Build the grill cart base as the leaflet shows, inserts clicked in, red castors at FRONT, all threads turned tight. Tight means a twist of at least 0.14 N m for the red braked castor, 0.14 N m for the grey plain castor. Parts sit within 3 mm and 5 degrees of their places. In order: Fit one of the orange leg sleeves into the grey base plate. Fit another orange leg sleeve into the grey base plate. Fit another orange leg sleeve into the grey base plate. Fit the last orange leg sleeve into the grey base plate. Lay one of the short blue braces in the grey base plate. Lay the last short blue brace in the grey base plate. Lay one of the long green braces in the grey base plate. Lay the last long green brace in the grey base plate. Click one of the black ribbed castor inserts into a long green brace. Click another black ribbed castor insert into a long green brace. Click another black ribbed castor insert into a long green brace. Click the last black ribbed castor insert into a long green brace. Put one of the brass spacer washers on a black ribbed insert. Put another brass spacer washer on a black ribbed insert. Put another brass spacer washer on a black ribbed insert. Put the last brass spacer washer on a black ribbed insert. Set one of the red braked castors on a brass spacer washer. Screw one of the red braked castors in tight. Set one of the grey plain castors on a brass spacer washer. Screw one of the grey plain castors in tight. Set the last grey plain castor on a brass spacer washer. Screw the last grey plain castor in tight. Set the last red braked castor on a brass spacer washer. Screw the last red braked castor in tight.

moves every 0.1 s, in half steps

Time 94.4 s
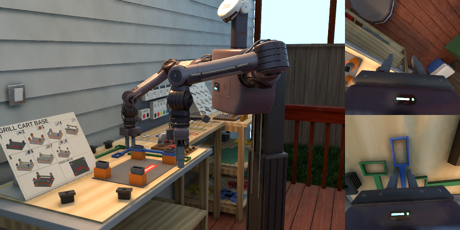C510 R440637741500600500590500457025e500524754 L506594542500600500508500400052e573505518

hold
hold
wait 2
R502472496500498500500e498484500
R501450486500494500500e504482504
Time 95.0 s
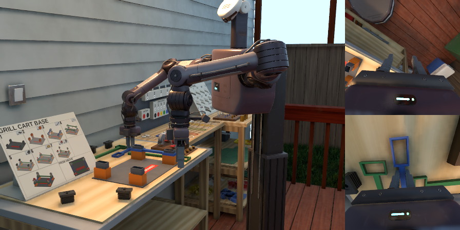C510 R440636741500600500590500457015e501523754 L505594542500600500508500400052e573505518

R501446458500484500500e500484500
R501452430500472500500
R498456414500466500500
R498462408500466500500
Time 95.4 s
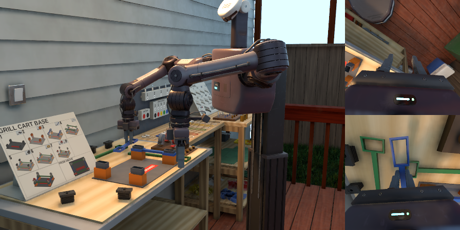C510 R439625730500600500596500472015e500520754 L506594542500600500508500400052e573505518

R498466408500466500500
R496466410500464500500
R498466410498464500500e464482462
R498466410498464500500e461480453
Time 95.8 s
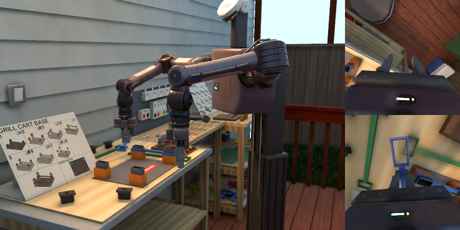C510 R438617707500600500600500503015e493517747 L505594542500600500508500400052e573505518

R498466412500466500500
R498470410500466500500
R498478408500464500500
R498482408498464500500
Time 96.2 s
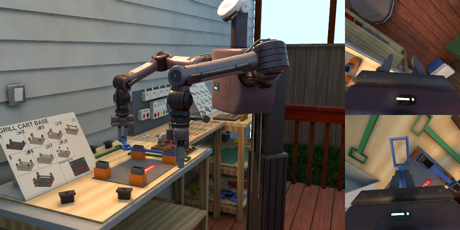C510 R437611686500600500595500530015e485513736 L505594542500600500508500400052e573505518

R496488410498466500500
R496494410500466500500e465492421
R498500408500466500500e468492414
R496504406498464502500
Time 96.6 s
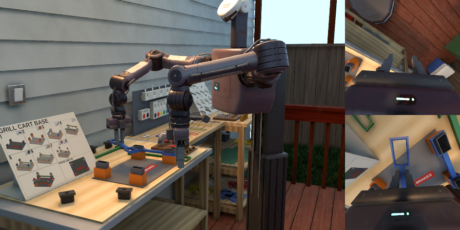C510 R436610666500600500584500554015e478512720 L505594542500600500508500400052e573505518

R496506406498464502500
R498506406500466500500
R498508408500466500500
R496508408498464500500
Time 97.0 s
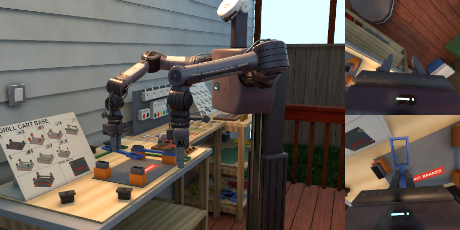C510 R435612644500600500566500575015e474513701 L506594542500600500508500400052e573505518

R498508410498466500500
R498506418500470502500
R498508442500478502500
R500510466498486500500
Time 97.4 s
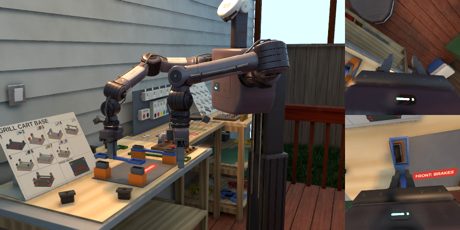C510 R434614626500600500547500588015e475516682 L506594541500600500508500400052e573505518

R501508486498492500500
R500502496
R502500500
R504498500500500500500
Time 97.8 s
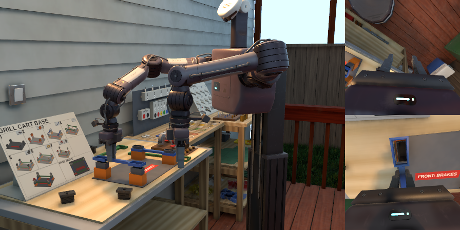C510 R434616623500600500544500590015e476517679 L506594542500600500508500400052e573505518

R504498502
hold
hold
hold
R502498506
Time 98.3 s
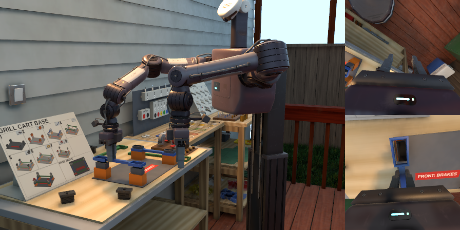C510 R434616623500600500544500590015e476517679 L506594542500600500508500400052e573505518

hold
R504498506
hold
hold
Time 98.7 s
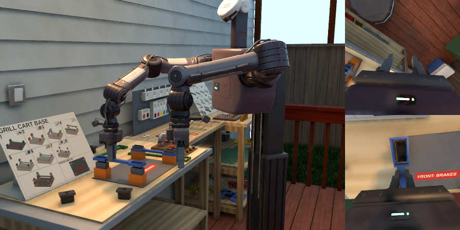C510 R434616624500600500544500590015e476517680 L506594542500600500508500400052e573505518

R502496502
hold
hold
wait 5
R502502504
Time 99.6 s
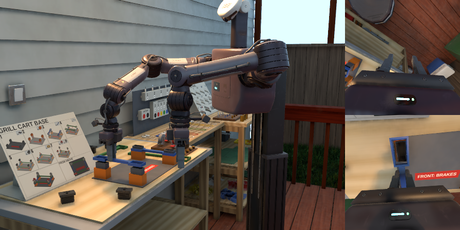C510 R434616624500600500544500590015e476517680 L506594542500600500508500400052e573505518

R502506504
R504508502
R504512502
R502518504
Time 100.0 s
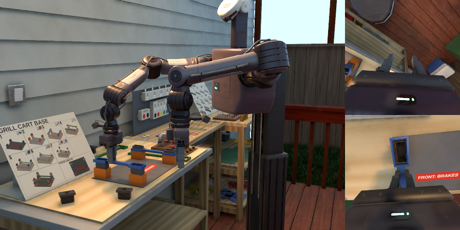C510 R434619624500600500544500590015e476518679 L506594542500600500508500400052e573505518

R502522504
R502526502500500500504
R500532502500500500515
R498516502
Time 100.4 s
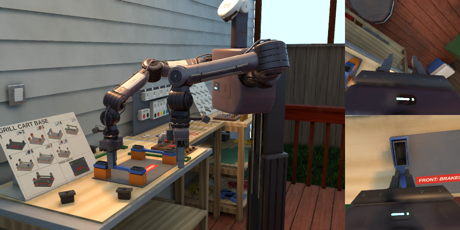C510 R434624624501600501544499590015e477522677 L505594542500600500508500400052e573505518

R500506500
hold
hold
R504498504
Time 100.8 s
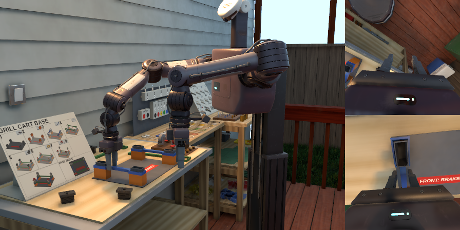C510 R434625624500600500544500590030e477523677 L506594542500600500508500400052e573505518

hold
hold
hold
R502472502e502480494
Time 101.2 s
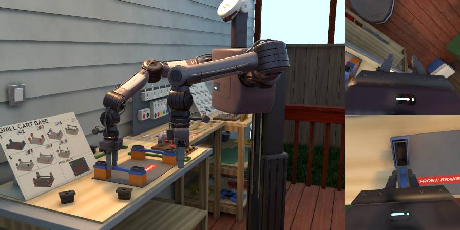C510 R434624624500600500544500590030e476523677 L506594542500600500508500400052e573505518

R504446506500500500510
R512440531
R524448562
R530468586498498500500
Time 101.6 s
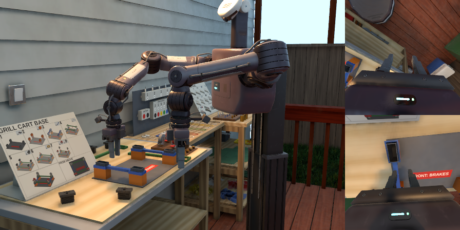C510 R437612632500600500544500590031e475513688 L506594541500600500508500400052e573505518

R535490601
R537500603500498498500
R537500601
R537498601e520488590
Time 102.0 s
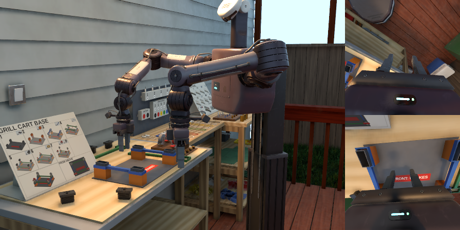C510 R444612652500600500543500590040e476510712 L506594542500600500508500400052e573505518

R537498603500498500500
R537498603
R537500603
R537500603500498498500
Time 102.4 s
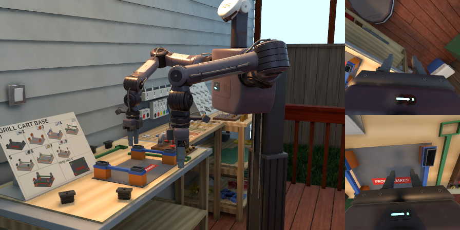C510 R453612678500600499542501591040e484509734 L506594542500600500508500400052e573505518

R537500601e555518584
R537500601e564524585
R535502603502498500500
R535512599
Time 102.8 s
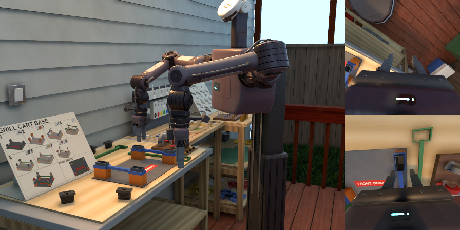C510 R461612700500600500540500592040e499514753 L506594542500600500508500400052e573505518

R536526593500498500500
R529552574
R521574551e521528513 Le492500501
R510568527e498520498
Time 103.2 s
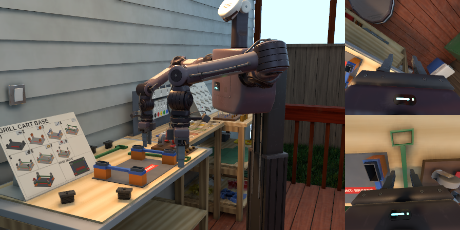C510 R466625715501600499540500592040e511520762 L506594542500600500508500400052e573505518

R503550510e487512489
R500528500e487506491
R504514498e492506493
hold
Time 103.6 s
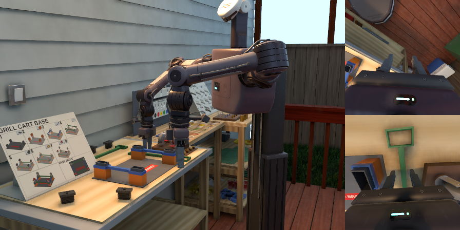C510 R466631715501600500540500592040e510522761 L505594542500600500508500400052e573505518

R502500500
R500498500
hold
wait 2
R502498498
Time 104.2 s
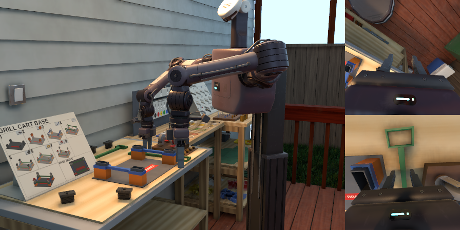C510 R466631715500600500540500592040e510522761 L505594542500600500508500400052e573505518

R502498496
hold
hold
hold
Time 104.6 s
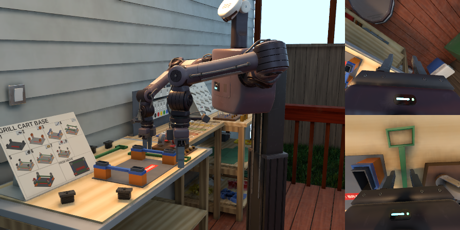C510 R466631715500600500540500592040e509522761 L505594542500600500508500400052e573505518

R502510502
R504522502
R504522502
R502516500502500500469
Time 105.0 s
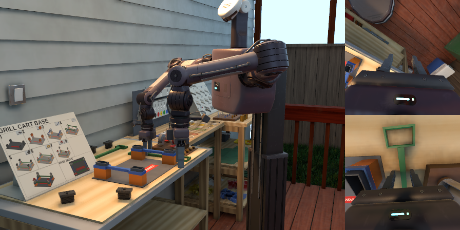C510 R466636715501600500540500592040e508523760 L505594542500600500508500400052e573505518

R502510500
hold
hold
hold
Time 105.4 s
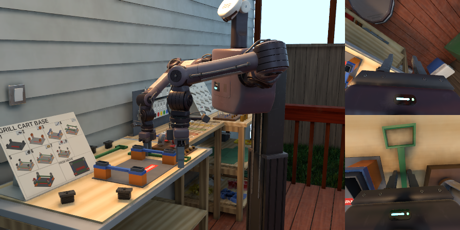C510 R466637715500600500540499592020e507523759 L506594542500600500508500400052e573505518

R502500500
hold
hold
hold
R502474500
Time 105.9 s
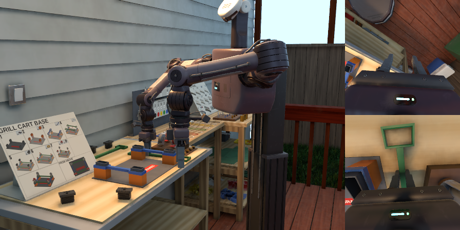C510 R466636715501600501540499592015e507523759 L505594542500600500508500400052e573505518

R502446498
R505420492500506500500
R509408485500512500500
R512422473500522500500
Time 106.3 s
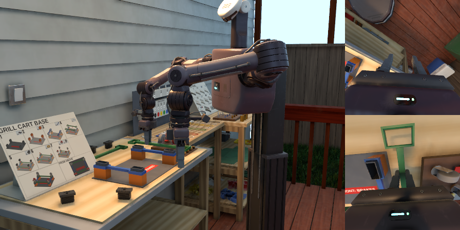C510 R467619713500600500546500589015e513521763 L506594542500600500508500400052e573505518

R515448461500532500500
R515474455500534498500
R517492455500534498500
R519498455500536500500
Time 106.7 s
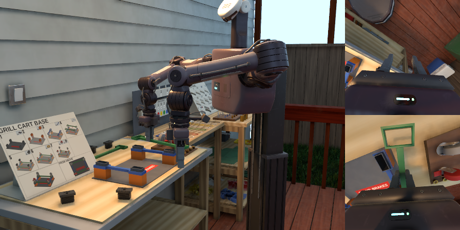C510 R470614703500600501568500573015e509520761 L505594542500600500508500400052e573505518

R519498457498536500500e469494482
R517498457498534500500e467494478
R517498457500534500500e464496476
R517498457500534500500e466498472
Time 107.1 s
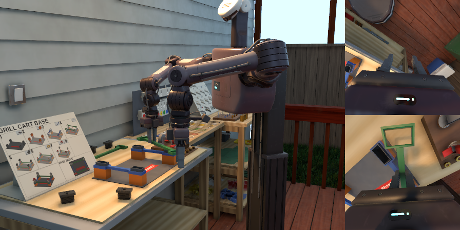C510 R474614693500600501585500552015e503520756 L506594542500600500508500400052e573504518

R515498455498536500500e468498472
R517498455498536500500e468500470
R519498457498534500500e468498468
R519498457500534500500
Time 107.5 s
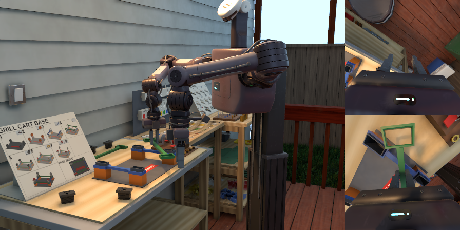C510 R477614685500600500595500530015e496519751 L506594542500600500508500400052e573505518

R517498457500536500500
R517498457498536500500
R517498457498534500500
R517498457500534500500
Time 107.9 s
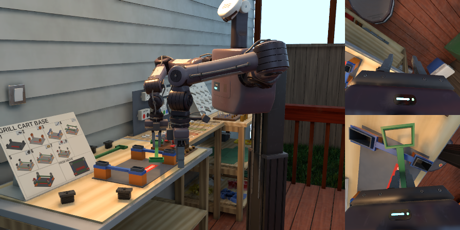C510 R480614675500600500600500503015e490520743 L506594542500600500508500400052e573505518

R517498457500536500500
R517496457498536500500
R517498457498536500500e473494454
R517498459498534500500e473484448
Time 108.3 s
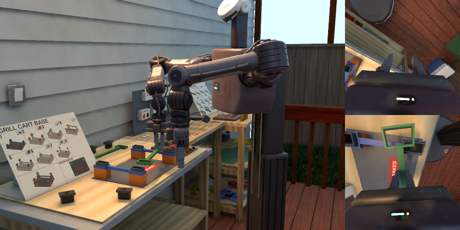C510 R484614665500600500597500475015e483520733 L506594542500600500508500400052e573505518

R517498461500532500500e477492454
R512502473500524500500e484504465
R507506484498514500500e491506479
R504506494498508500500
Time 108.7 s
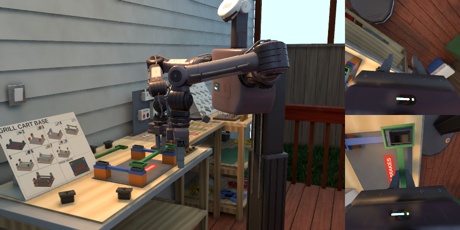C510 R486615658500600501590500457015e480519726 L506594542500600500508500400052e573505518

R502502498
R502500500498502502500
hold
R502498502500500500500
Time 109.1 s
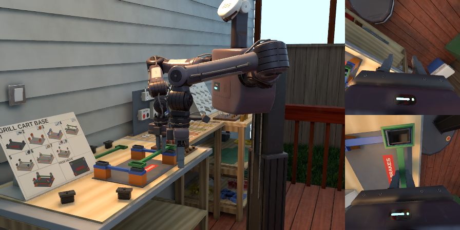C510 R486616658500600500590500456015e480520726 L506594542500600500508500400052e573505518

hold
R502498500
hold
hold
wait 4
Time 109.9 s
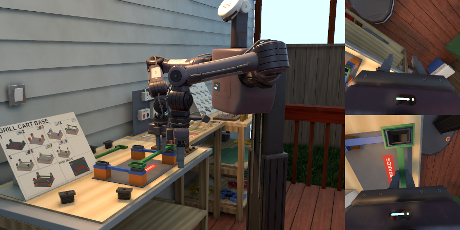C510 R486616658500600500590500456015e479520725 L506594542500600500508500400052e573505518

R502498504
hold
hold
hold
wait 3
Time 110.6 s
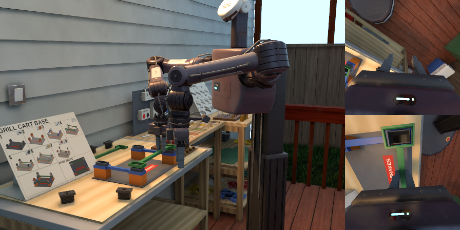C510 R486616658500600500590500456015e480520726 L506594542500600500508500400052e573505518

R502502502
R500506502
R500508502
R502510502
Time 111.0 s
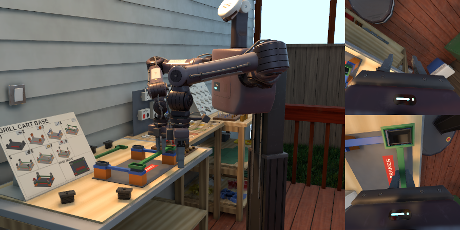C510 R486617658500600500590500456015e479520726 L506594542500600500508500400052e573505518

R502512502
R502514502498502502500
R502512502
R502510502500500500515
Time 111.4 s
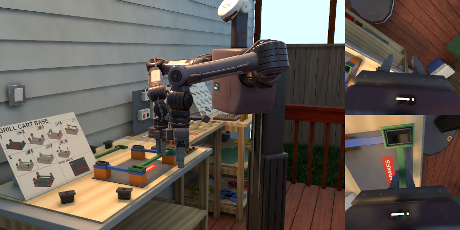C510 R486621658500600500590500455015e480522726 L506594542500600500508500400052e573505518

R500506500
R502504500
hold
hold
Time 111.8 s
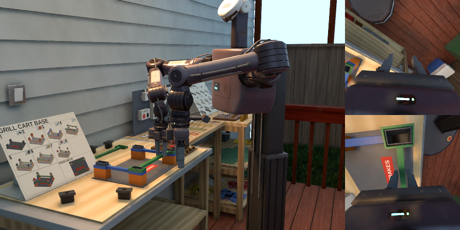C510 R486622658500600500590500456030e479523725 L506594542500600500508500400052e573505518

hold
hold
hold
hold
R500472502
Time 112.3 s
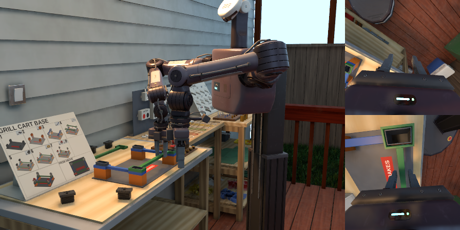C510 R486622658500600500590500456030e479523725 L506594542500600500508500400052e573505518

R495448508
R474448532
R452458559500498500500
R437472574e538480567
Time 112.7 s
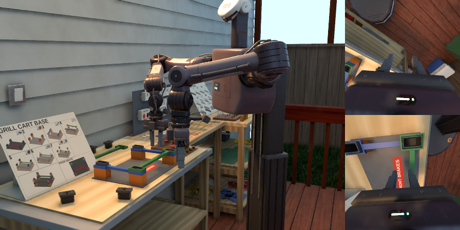C510 R478610667500600500590500457030e484518734 L506594542500600500508500400052e573505518

R433484580500498500500e538486559
R431486580500496500500e537492551
R433486580e533498540
R433486578500498500500e528498532
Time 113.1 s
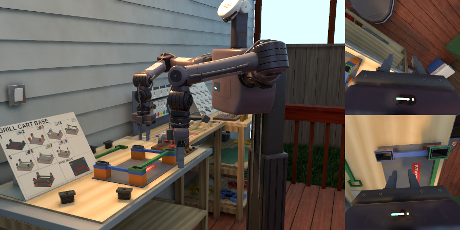C510 R464608682500600500591500458030e493516746 L506594542500600500508500400052e573505518

R437488572500498500500e519498519
R452496555
R472504536
R487504517
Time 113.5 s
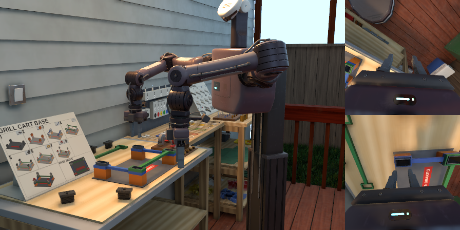C510 R453607695500600499591499459030e496516750 L505594542500600500508500400052e573505518

hold
hold
hold
hold
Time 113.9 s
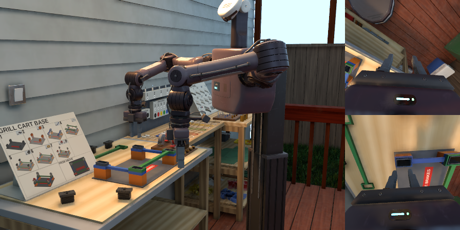C510 R453607695500600500591500459030e496516750 L506594542500600500508500400052e573505518

R502498500500498500500
B502500500
B505500500
B506499499
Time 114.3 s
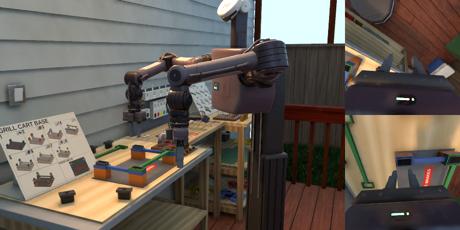C510 R452607695500600500592500460030e495516750 L504594542500600500508500400052e572505518

R500500500
hold
hold
hold
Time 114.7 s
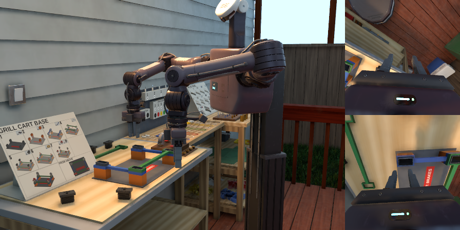C510 R451607695500600500591500460030e495516750 L504594542500600500508500400052e571505518

hold
hold
hold
hold
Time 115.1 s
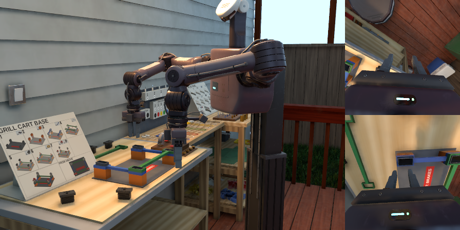C510 R451607695500600500591500460030e495516750 L503594542500600500508500400052e571505518

hold
hold
hold
hold
hold
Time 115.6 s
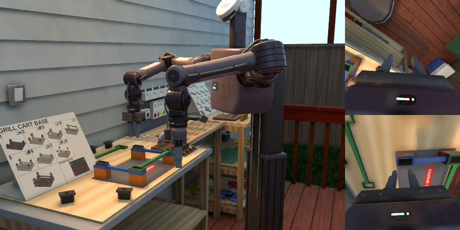C510 R451607695500600500591500460030e495516750 L504594542500600500508500400052e571505518

R487510517500500500510
R472520536
R456530551500498500500
R446538563
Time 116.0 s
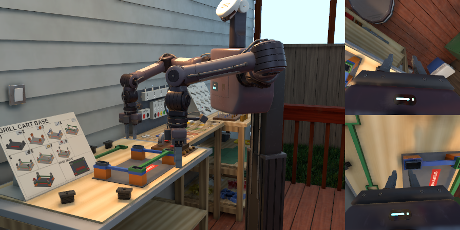C510 R446610700500600500592500460031e495517750 L504594542500600500508500400052e571505518

R441540568500498500500
R441540570
R441540568500498502500
R441538568e470510468
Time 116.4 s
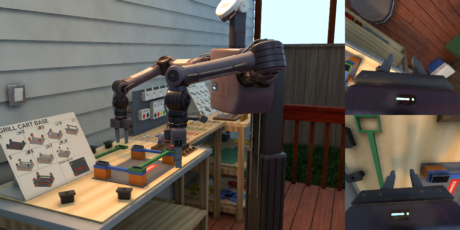C510 R431621717501600499592499462040e491520747 L503594542500600500508500400052e571505518

R443538566502498502500
R446534561
R463530544500498500500
R480522525
